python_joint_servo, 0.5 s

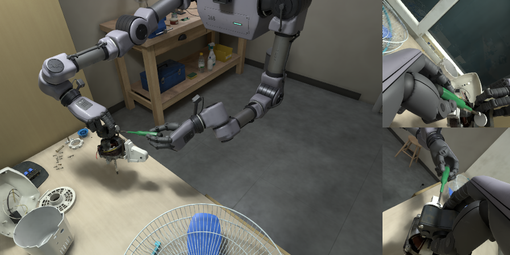R joints 72 -6 19 46 -100 -99, 630 -74 253, -5 19 -98, -32 93 19, 36, tips 15 15 124, 22 64 126, 5 68 125, -12 43 55, -28 40 51. L joints -3 -1 100 -130 30 -139, 544 61 259, 49 -86 -13, -85 -50 17, 8, tips 15 -34 124, 21 -57 125, 5 -56 125, -12 -43 56, -28 -41 50. Torso joints 512. Base. Camera 889 581 797, -54 -53 -65, -67 74 -4
right.servo_j([1.250, -0.098, 0.339, 0.798, -1.747, -1.727])
right.gripper.move(0.036)
right.move_thumb(0.015, 0.015, 0.124)
right.move_index(0.022, 0.064, 0.126)
right.move_middle(0.005, 0.068, 0.125)
right.move_ring(-0.012, 0.043, 0.055)
right.move_little(-0.028, 0.040, 0.051)
left.servo_j([-0.046, -0.020, 1.746, -2.273, 0.526, -2.421])
left.gripper.move(0.008)
left.move_thumb(0.015, -0.034, 0.124)
left.move_index(0.021, -0.057, 0.125)
left.move_middle(0.005, -0.056, 0.125)
left.move_ring(-0.012, -0.043, 0.056)
left.move_little(-0.028, -0.041, 0.050)
torso.move(0.512)
base.move(0.000, 0.000, 0.000)

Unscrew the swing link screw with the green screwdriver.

right.servo_j([1.259, -0.099, 0.328, 0.805, -1.743, -1.726])
right.gripper.move(0.021)
right.move_thumb(0.019, 0.049, 0.116)
right.move_index(0.021, 0.052, 0.121)
right.move_middle(0.005, 0.052, 0.118)
right.move_ring(-0.012, 0.042, 0.056)
right.move_little(-0.027, 0.040, 0.051)
left.servo_j([-0.020, -0.036, 1.758, -2.385, 0.591, -2.263])
left.gripper.move(0.000)
left.move_thumb(0.018, -0.061, 0.112)
left.move_index(0.020, -0.041, 0.118)
left.move_middle(0.005, -0.042, 0.118)
left.move_ring(-0.012, -0.042, 0.056)
left.move_little(-0.028, -0.040, 0.050)
